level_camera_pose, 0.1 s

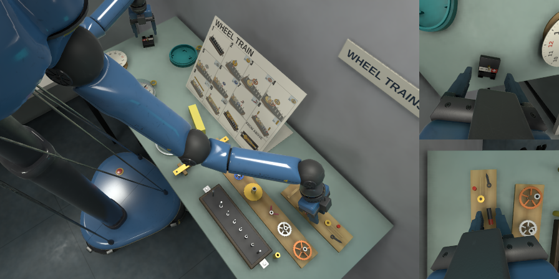R 333 894 204, 34 90 -28, -65 0 -76, 30. L -305 890 1040, 0 100 0, -98 0 -20, 76. Base. Camera 955, -1 88 47, 100 1 0
R583723301534590472435500424030 L424723510500600500402500480076 B500500500

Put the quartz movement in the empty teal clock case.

R583724301534590472435500424030
